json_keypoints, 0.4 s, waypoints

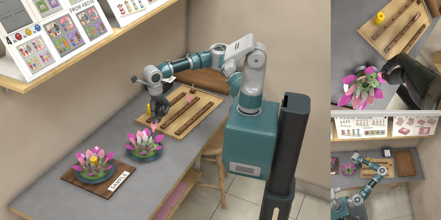R 469 -235 105, -2 57 -82, -23 -80 -55, 0, tips 15 41 124, 24 53 125, 6 53 125, -10 42 56, -22 41 51. Base. Camera -10 1113 1125, 25 -79 -56, -95 -30 0
{"arm": {"points": [471.5, -303.6, 203.7, 470.9, -227.2, 110.7, 466.3, -243.3, 99.7], "thumb": [15.1, 41.2, 123.8], "index": [23.6, 53.5, 125.2], "middle": [6.3, 53.2, 125.1], "ring": [-9.9, 42.2, 56.2], "little": [-21.7, 41.4, 50.8]}, "base": [0.0, 0.0, 0.000]}

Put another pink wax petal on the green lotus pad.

{"arm": {"points": [474.5, -283.2, 182.8, 476.9, -206.0, 90.4, 471.5, -221.7, 79.3], "thumb": [16.3, 58.2, 116.9], "index": [21.4, 44.2, 121.5], "middle": [5.5, 44.8, 121.1], "ring": [-10.4, 41.7, 56.8], "little": [-21.3, 41.4, 50.8]}, "base": [-0.1, -0.1, 0.000]}
